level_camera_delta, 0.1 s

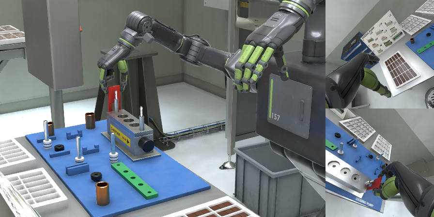R -163 462 1563, -1 100 2, -88 0 -47, 23, tips 16 19 124, 15 68 125, 6 45 63, -10 43 56, -22 42 51. L 196 282 1005, 0 100 0, 87 0 49, 96, tips 15 12 123, 21 -106 124, 4 -106 125, -13 -107 122, -28 -104 102. Base. Camera 625, 0 32 95, 100 1 0

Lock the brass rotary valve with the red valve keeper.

R500500500500500500485t500515497i502486496m500500500r500499500l501499500 L500500500500500500500 B500500500
